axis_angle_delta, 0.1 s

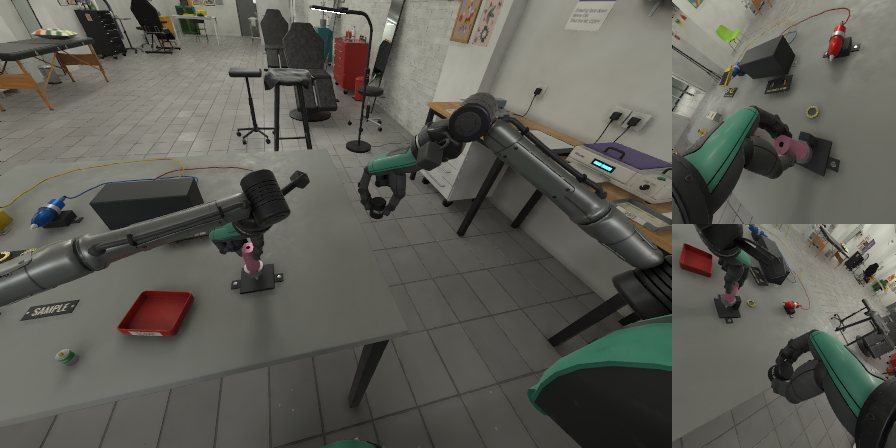R 480 -253 996, 0 -1 -100, 82 58 0, 23, tips 16 27 124, 24 65 125, 7 66 125, -10 43 56, -22 42 51. L 525 16 892, 0 -1 -100, -78 -63 1, 20, tips 17 -30 124, 25 -66 125, 6 -65 125, -10 -43 56, -22 -41 51. Base. Head -20 34. Camera 144 -29 1291, 69 -28 -67, -33 -94 5

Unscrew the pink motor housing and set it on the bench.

right position: -0.1 -0.1 0.0; rotation: 0.83 -0.56 0.00 0.1; gripper: 0.7; thumb: 0.1 1.4 -0.3; index: -0.1 -0.6 -0.2; middle: 0.0 -0.7 -0.3; ring: 0.0 0.0 0.0; little: 0.0 0.0 0.0
left position: -0.1 -0.3 0.0; rotation: 0.02 0.03 1.00 27.8; gripper: 0.5; thumb: 0.5 -3.2 -1.4; index: -0.3 1.9 -0.7; middle: -0.1 2.0 -0.9; ring: 0.0 0.0 0.0; little: 0.0 0.0 0.0
base: 0.0 0.0 0.0
